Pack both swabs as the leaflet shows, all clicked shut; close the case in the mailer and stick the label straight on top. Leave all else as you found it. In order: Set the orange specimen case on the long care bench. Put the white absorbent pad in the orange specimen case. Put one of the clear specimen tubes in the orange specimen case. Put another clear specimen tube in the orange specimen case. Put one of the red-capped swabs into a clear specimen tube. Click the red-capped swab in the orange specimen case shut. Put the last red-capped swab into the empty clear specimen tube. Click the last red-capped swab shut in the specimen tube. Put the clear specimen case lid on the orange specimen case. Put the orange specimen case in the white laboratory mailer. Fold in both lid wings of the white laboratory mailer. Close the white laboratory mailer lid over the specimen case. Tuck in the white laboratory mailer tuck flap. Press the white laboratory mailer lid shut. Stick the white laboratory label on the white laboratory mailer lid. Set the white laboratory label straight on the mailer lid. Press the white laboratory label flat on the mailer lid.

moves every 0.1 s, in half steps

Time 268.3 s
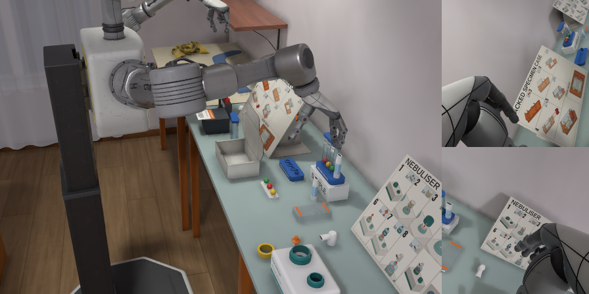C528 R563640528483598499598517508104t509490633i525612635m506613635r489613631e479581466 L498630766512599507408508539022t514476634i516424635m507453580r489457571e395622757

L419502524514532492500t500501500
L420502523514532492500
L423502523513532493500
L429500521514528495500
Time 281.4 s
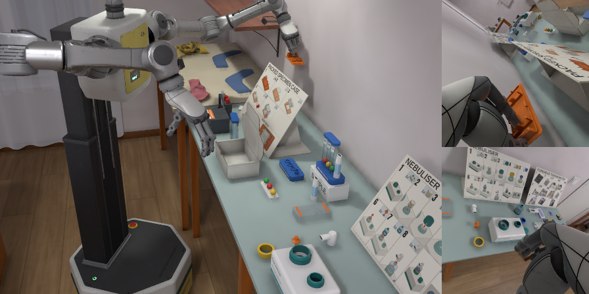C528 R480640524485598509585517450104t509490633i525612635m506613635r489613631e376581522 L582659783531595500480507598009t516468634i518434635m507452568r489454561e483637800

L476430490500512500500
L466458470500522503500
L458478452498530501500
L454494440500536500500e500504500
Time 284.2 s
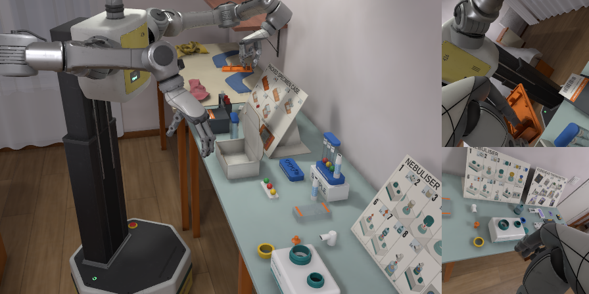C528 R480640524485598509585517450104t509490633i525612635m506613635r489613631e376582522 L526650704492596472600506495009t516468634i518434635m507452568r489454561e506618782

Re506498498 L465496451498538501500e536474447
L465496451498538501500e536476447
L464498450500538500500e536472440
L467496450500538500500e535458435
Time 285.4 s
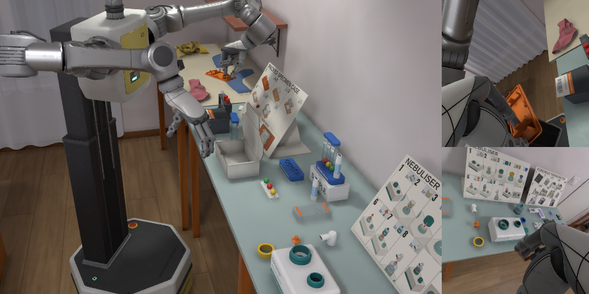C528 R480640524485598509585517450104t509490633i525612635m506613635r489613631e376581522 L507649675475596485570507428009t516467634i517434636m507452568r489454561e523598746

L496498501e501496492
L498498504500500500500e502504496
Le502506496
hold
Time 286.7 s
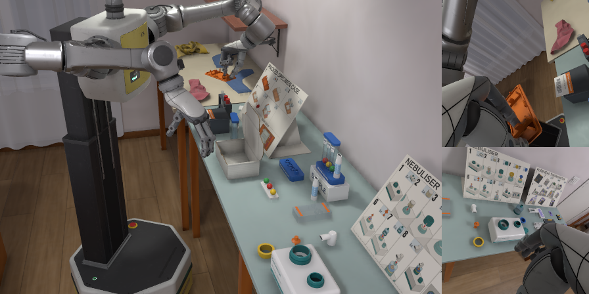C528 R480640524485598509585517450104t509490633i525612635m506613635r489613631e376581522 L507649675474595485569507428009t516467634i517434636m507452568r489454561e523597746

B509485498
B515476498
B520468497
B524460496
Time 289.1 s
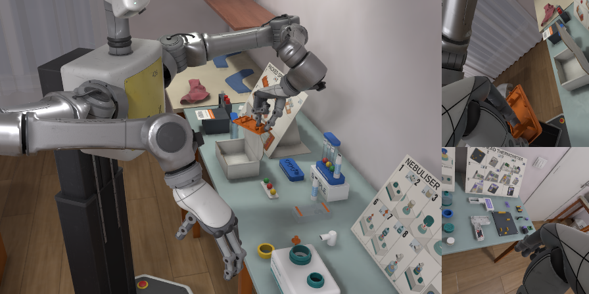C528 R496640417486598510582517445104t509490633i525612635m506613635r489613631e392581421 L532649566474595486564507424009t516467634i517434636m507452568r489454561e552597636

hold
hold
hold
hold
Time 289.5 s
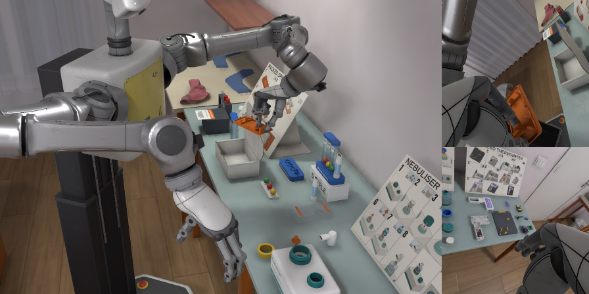C528 R496640416486598510582518445104t509490633i525612635m506613635r489613631e392581421 L532649566474596487564507424009t516467634i517434636m507452568r489454561e552597635

L498512504
L497530502
L497556500t503483495i503516494
L497578500
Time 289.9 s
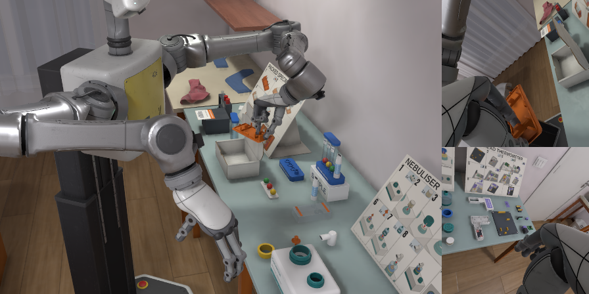C528 R496640416486598510582517445104t509490633i525612635m506613635r489613631e392581421 L532657565473595487564507424009t516467634i517434635m507452568r489454561e553602635

L496592501e506558491
L496598501e504556492
L496598501e501558492
L494598499e499566488
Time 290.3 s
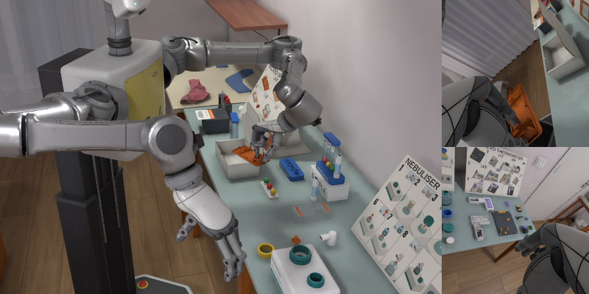C528 R496640416486598510582517445104t509490633i525612635m506613635r489613631e392581421 L531678565473595487564508424009t516467634i517434635m507452568r489454561e554614633

L496596498e497564490
L494600499e496560491
L496598501
L497598500
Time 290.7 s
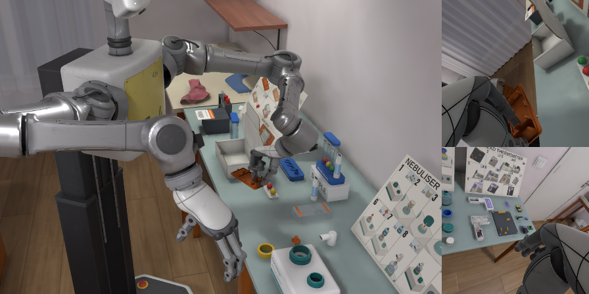C528 R496640416486598510582517445104t509490633i525612635m506613635r489613631e392581421 L530697564473595487564508423009t516467634i517434635m507452568r489454561e553627631

L497598500
L496594498
L496586501499500498500
L496576501e488544487
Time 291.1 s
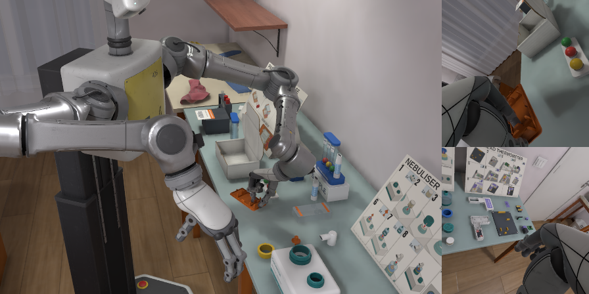C528 R496640416486598510582517445104t509490633i525612635m506613635r489613631e392581421 L530719563473595487564508423009t516467634i517434635m507452568r489454561e550640628

L497562502e491532487
L500550503e492526489
L500540503
L498530501
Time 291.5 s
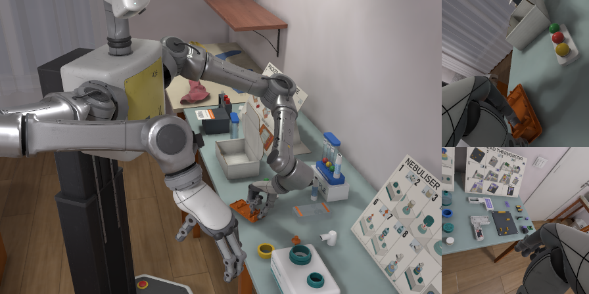C528 R496640416486598510582517445104t509490633i525612635m506613635r489613631e392581421 L530728563473595487564507423009t516467634i517434635m507452568r489454561e548646626

L500518503
L500508503
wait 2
Lt501492498i501508498
Lt500499500i500500501
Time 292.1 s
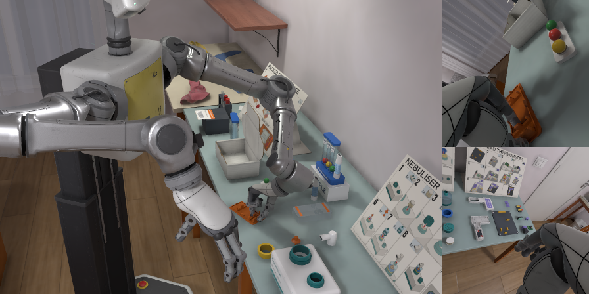C528 R496640416486598510582517445104t509490633i525612635m506613635r489613631e392581421 L530731563473595486564507423010t516468634i517432636m507452568r489454561e548648626

Lt500501500i500499500
hold
Lt500501500i500500499
Lt500501500i500499500
Lt499505500i500495500m500500501
Lt499509500i500491500m500500502r500502505
Lt499507500i500491500m500502508r500503507
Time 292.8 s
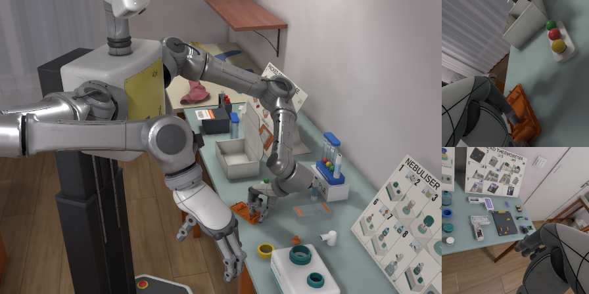C528 R496640416486598510582517445104t509490633i525612635m506613635r489613631e392581421 L530731563473595486564507423019t515474634i517427636m507452569r489454562e548648625

Li499495500m500502508r500503507
Li499498500m500501508r500501506
Lm500500505
hold
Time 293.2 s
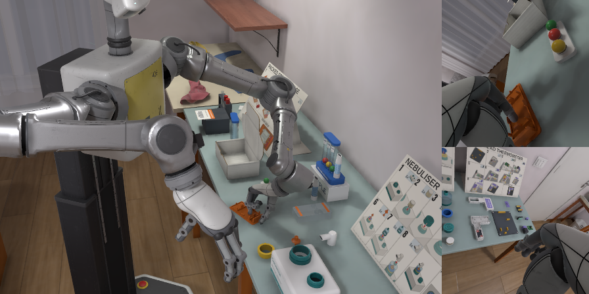C528 R496640416486598510582517445104t509490633i525612635m506613635r489613631e392581421 L530731563473595486564507423024t514477634i516422636m507454577r489457570e548648625

hold
Lm500499501
hold
L498496501
L498490501r500500501
L500478503
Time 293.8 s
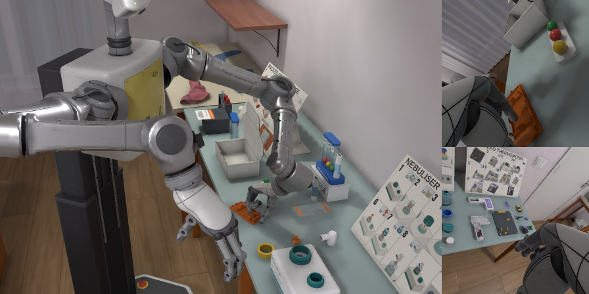C528 R496640416486598510582517445104t509490633i525612635m506613635r489613631e392581421 L530730563473595486564507423025t514477634i516421636m507453580r489457571e548648626

L498464504
L498448504
L500438503
L501430504498498501500
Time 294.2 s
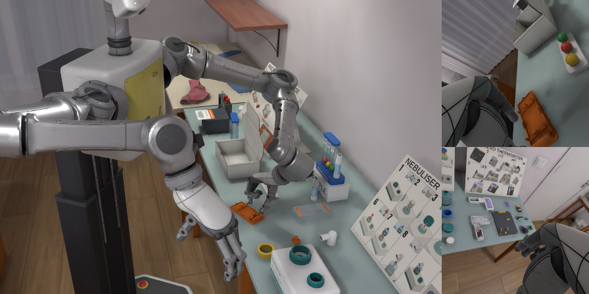C528 R496640416486598510582517445104t509490633i525612635m506613635r489613631e392581421 L530719563474596486564507424025t514477634i516421636m507453580r489457572e549642628

L502428513498494501500e511454522
L507426527500484500500e509446540
L513426542501474502500
R498498504 L517426552500468503500
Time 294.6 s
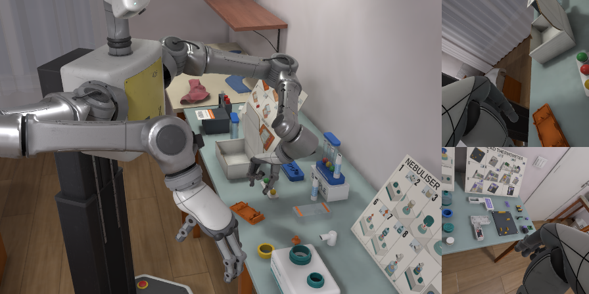C528 R496640416486598510582518445104t509490633i525612635m506613635r489613631e392581421 L532705568476596483572506431025t514477634i516421636m507453580r489457572e551632637

L518426559500464503500
L519426560501462502500
L519426560501460502500
L519428560500462503500e471440583
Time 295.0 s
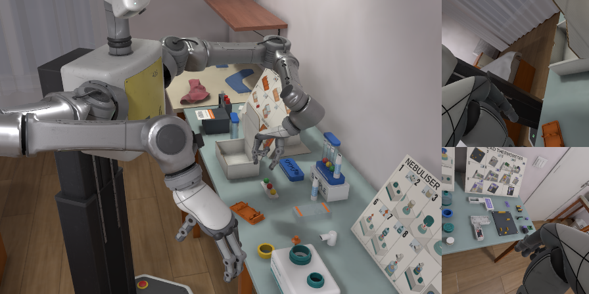C528 R496640416486598510582517445104t509490633i525612635m506613635r489613631e392581421 L536688581482595477589506455025t514477634i516421636m507453580r489457572e547621656

L519428560500462503500
L520426559501462502500
L520426559501462502500
L519428560498462501500
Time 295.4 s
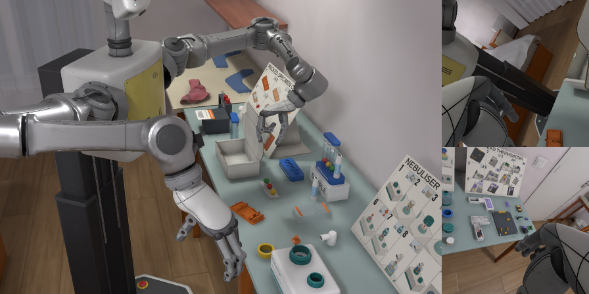C528 R496640416486598510582517445104t509490633i525612635m506613635r489613631e392582421 L541673593488595472598507481025t514477634i516421636m507453580r489457572e538608672

L518432563498462501500
L519442568501462502500e441452565
L521454574501462502500e439456559
L522464578500462500500e435464557
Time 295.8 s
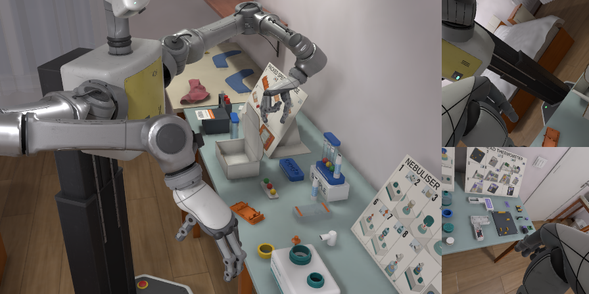C528 R496640416486598510582517445104t509490633i525612635m506613635r489613631e392581421 L545662605495595470600507506025t514477634i516421636m507453580r489457572e525598686

L521472581500462500500e435466550
L520474582500462500500
L521476584500462500500
L521476584501462502500
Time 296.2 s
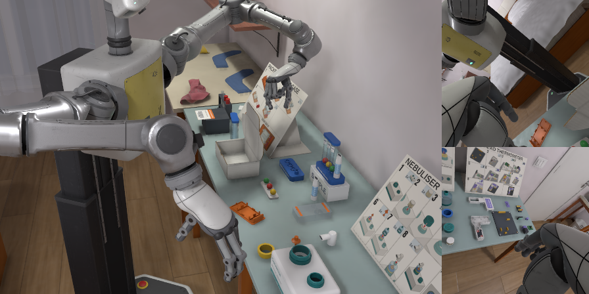C528 R496640416486598510582517445104t509490633i525612635m506613635r489613631e392581420 L550656624505595470593507536025t514477634i516421636m507453580r489457572e510591697

L521476584501462502500
L521478584500462500500
L521478584500462500500
L520476582500464500500
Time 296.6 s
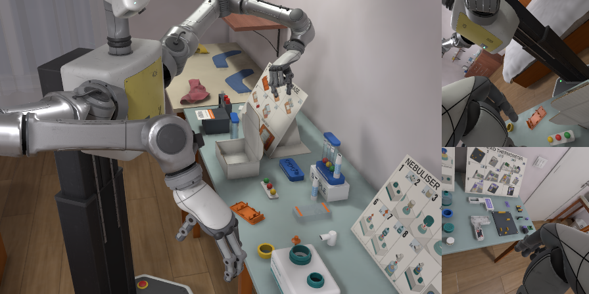C528 R496640416486598510582517445104t509490633i525612635m506613635r489613631e392581420 L555652642512595472579508560025t514477634i516421636m507453580r489457572e497585702

L520476582500464500500
L520476582500462500500
L520476582502462499500
L520476579503462500500
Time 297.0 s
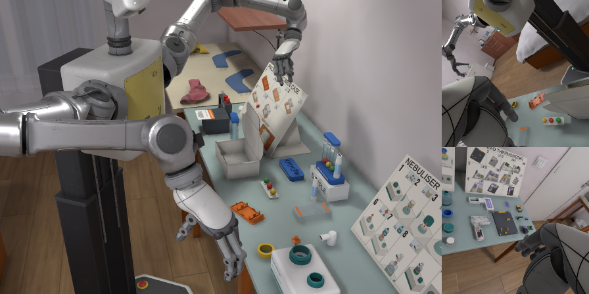C528 R496640416486598510582517445104t509490633i525612635m506613635r489613631e393581420 L560647659519595476560508580025t514477634i516421636m507453580r489457572e487581704

L519478575502464499500
L516482563500470500500
L510486545500480500500
L506492525502488499500
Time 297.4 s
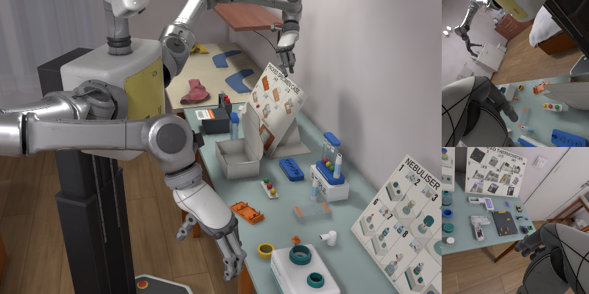C528 R496640417486598510582517445104t509490633i525612635m506613635r489613631e393581420 L563644671523595480544508589025t514477634i516421636m507453580r489457572e483579705

hold
hold
L497496500500500500500
hold
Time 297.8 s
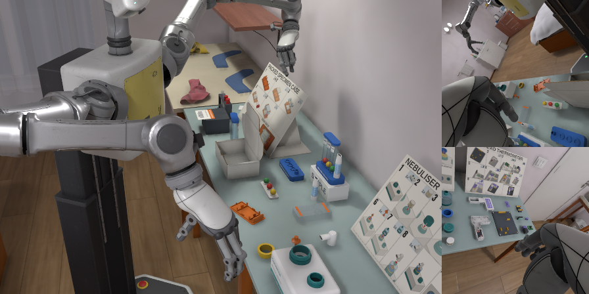C528 R496640416486598510582517445104t509490633i525612635m506613635r489613631e393581420 L563643671524595481543507590025t514477634i516421636m507453580r489457572e482578705

L497498500
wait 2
L496500498
L495500496
hold
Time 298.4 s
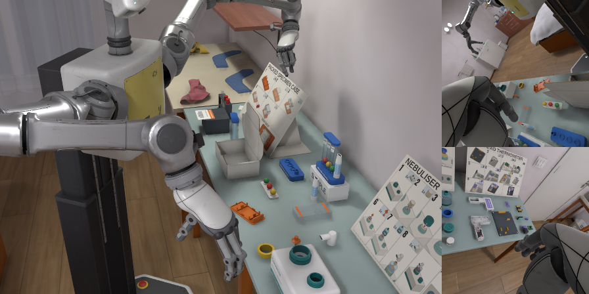C528 R496640416486598510582517445104t509490633i525612635m506613635r489613631e393581420 L563644671524595481543507590025t514477634i516421636m507453580r489457572e482578705

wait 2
Li500499500
Lt499506501i500491501
Lt497518502i500481502
Lt496526500i500472499
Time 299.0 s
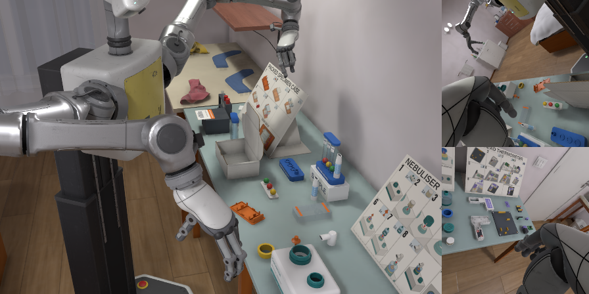C528 R496640416486598510582517445104t509490633i525612635m506613635r489613631e393581420 L563644671524595481543507590044t512489636i516407638m507453580r489457572e482578705

Lt496526497i500477497
Li500486497
Lt499508498
hold
hold
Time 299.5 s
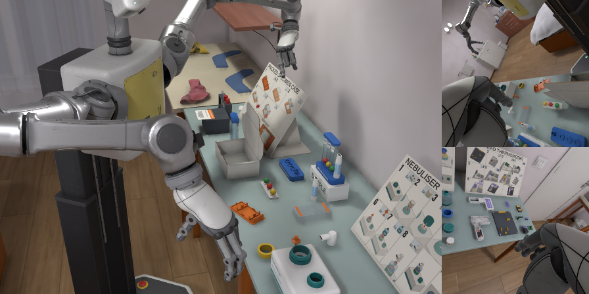C528 R496640416486598510582517445104t509490633i525612635m506613635r489613631e393581420 L563644671524595481543507590074t509510633i516388634m507453580r489457572e482578705

B498502503
B489507513
L497498502 B476514527
B464522541
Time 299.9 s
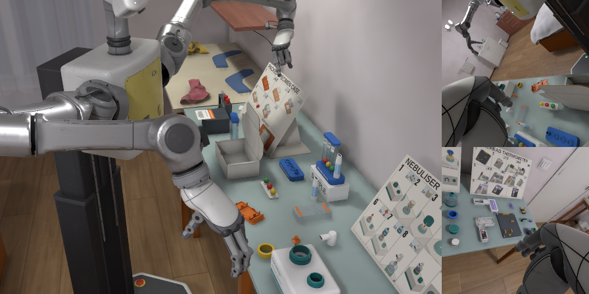C528 R500641422485598510583518448104t509490633i525612635m506613635r489613631e394581424 L557644679524596483539507592074t509510633i516388634m507453580r489457572e473578711

B455528553
B449531559
B448530560
B452528556
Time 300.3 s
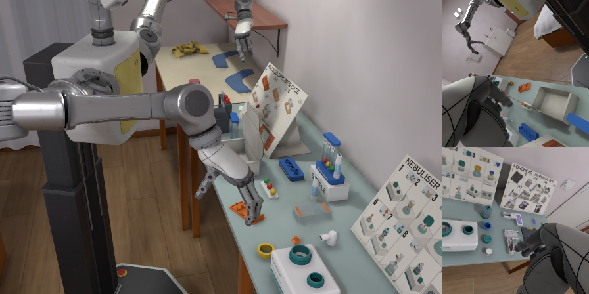C528 R505639457484599507591517462104t509490633i525612635m506613635r489613631e403581440 L520644720527595486524508597074t509510633i516388634m507453580r489457572e434578736

B460524548
B470519536
B483511521
hold
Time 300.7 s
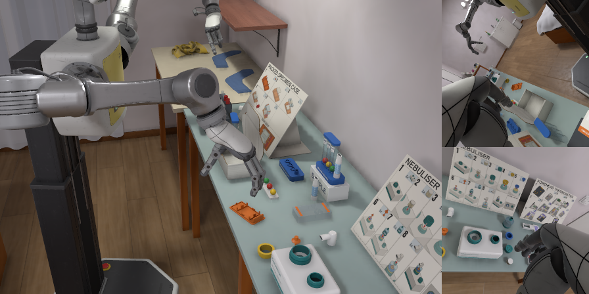C528 R506639478484599505594517472104t509490633i525612635m506613635r489613631e408582450 L493644741529595489513508599074t509510633i516388634m507453580r489457572e407578748

hold
hold
hold
hold
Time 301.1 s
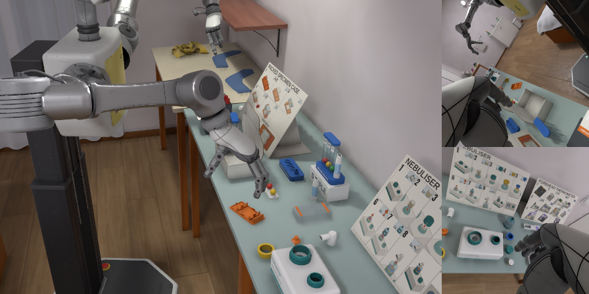C528 R508641477483598505594518472104t509490633i525612635m506613635r489613631e408582450 L495644740528595489513507599074t509510633i516388634m507453580r489457572e407578748

hold
hold
hold
hold
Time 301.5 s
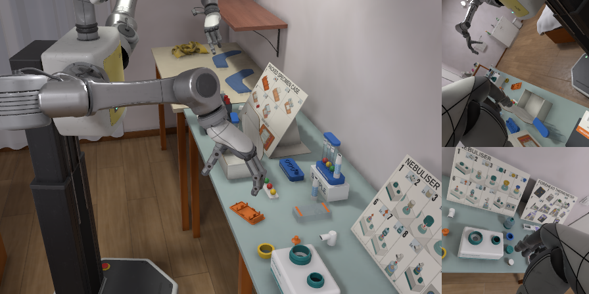C528 R507640478483599505594517472104t509490633i525612635m506613635r489613631e408581450 L494644741528595489513508599074t509510633i516388634m507453580r489457572e407578748

hold
L498498501500494500500t501495501i501502501
L499500506498488501500t501492501i500505501
L503502510498478504500t502489501i500508501
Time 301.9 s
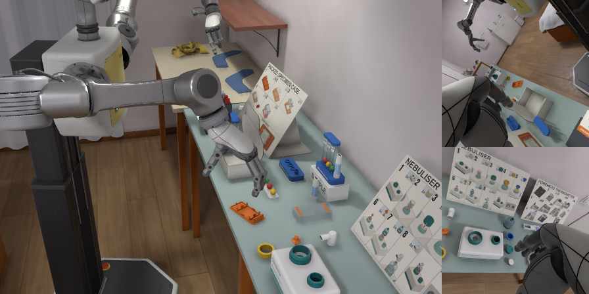C528 R508640478483598505594517472104t509490633i525612635m506613635r489613631e408581450 L494644741528595490509508599068t509506634i516390635m507453580r489457572e406578748

L507504513497470507500t502489500i500509500
L509506513497466507500t502489499i500510500
L511506515497464507500t502490495i500510499
L514504519497462507500t503490492i500510495
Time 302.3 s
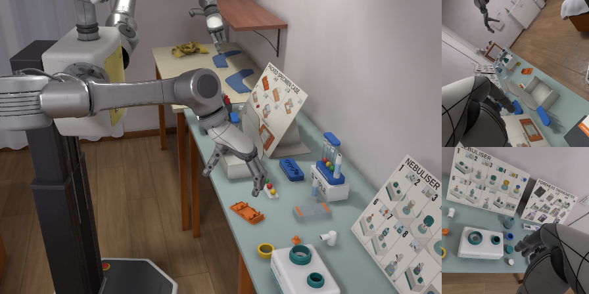C528 R508640478483598505594517472104t509490633i525612635m506613635r489613631e408581450 L496645744525597494485510598047t512491633i516403635m507453580r489457572e405577748

L517502527497460507500t503490490i500510492
L528500542497462507500t501496495i500510490
L537500558497462507500t501497496i500504495
L546500570497462507500i500504496
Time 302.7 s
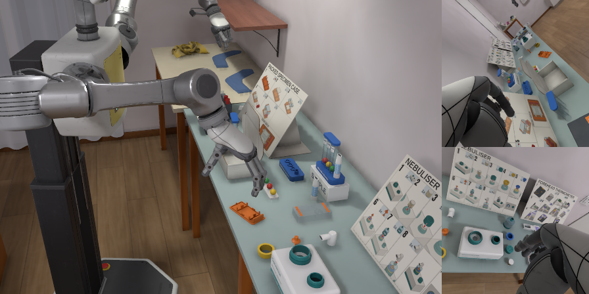C528 R507640478483598505594517472104t509490633i525612635m506613635r489613631e408581450 L502646753520598498458510590032t514483624i516416625m507453580r489457572e407578748

L551500577497462507500t500499501i500501500
L553498577497462507500t499498503i500505499m500500499r500499498
L552498576497462507500t500500501i500500499m499500500r500499500
L551500577499462506500t500499500i500501499
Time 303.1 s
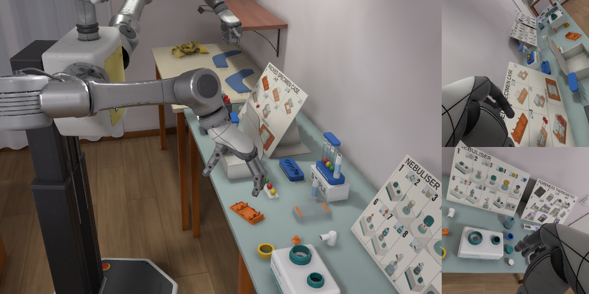C528 R508640478483598505594517472104t509490633i525612635m506613635r489613631e408581450 L513646770514599499435510575029t514481625i517420624m507453580r489456570e417585750

L548506574500462507500t500500497i500498499m500500501r500500501
L540526560500466507500i500499500
L532552544501470504500
L519580530501474504500
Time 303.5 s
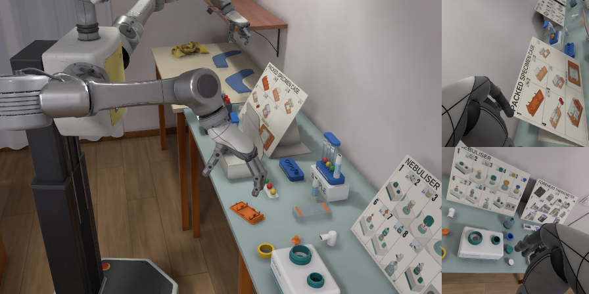C528 R508640478483598505594517472104t509490633i525612635m506613635r489613631e407581450 L521650782509600500419507559030t514481622i516418623m507453580r489456571e428592751

L511598519501476504500
L507608513501478504500
L505612511501478502500e523536501
L507612510501480502500e528540497
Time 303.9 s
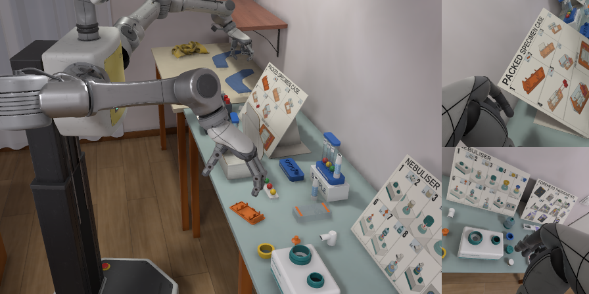C528 R507640478483598505594517472104t509490633i525612635m506613635r489613631e407581450 L524674787506600501409505542030t514481622i516418623m507453581r489456571e432599751

L506612508501480504500
L507614510501478504500
L507612510500478503500
L507608510500480503500
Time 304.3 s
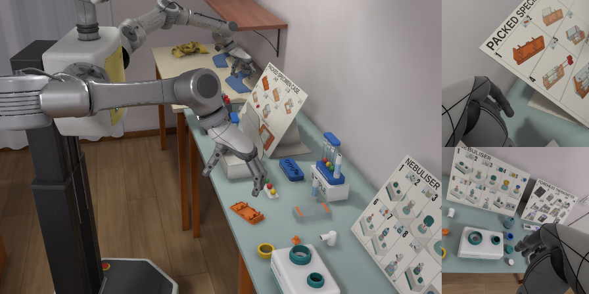C528 R508640478483598505594517472104t509490633i525612635m506613635r489613631e407581450 L526697789502600500404502527030t514481622i516418623m507453581r489456571e439611750

L504598509501482504500
L502576506502486503500
L501548502501490502500e513546493
L499524498
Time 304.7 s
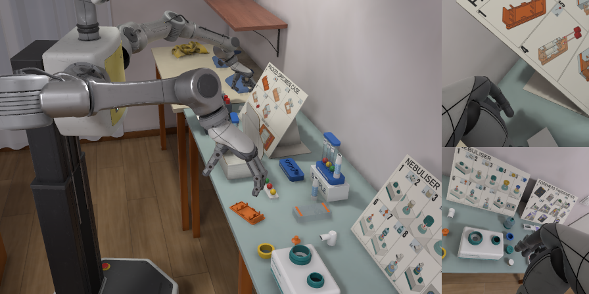C528 R508640478483598505594517472104t509490633i525612635m506613635r489613631e407581450 L527714791500600499401500517030t514481622i516418623m507453581r489456571e444623748

L497506500
hold
hold
hold
hold
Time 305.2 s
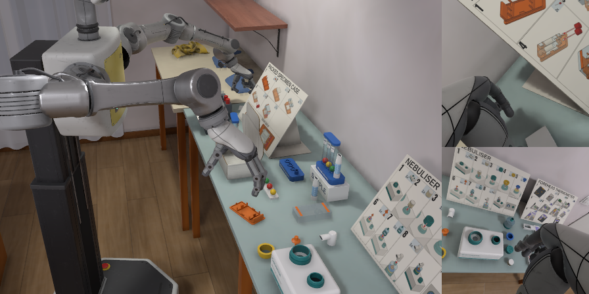C528 R508640478483598505594517472104t509490633i525612635m506613635r489613631e407581450 L527715791500600500401500516030t514481622i516418623m507453581r489456571e444624748

hold
L499496498
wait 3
L498506497
L497518492
L496534488
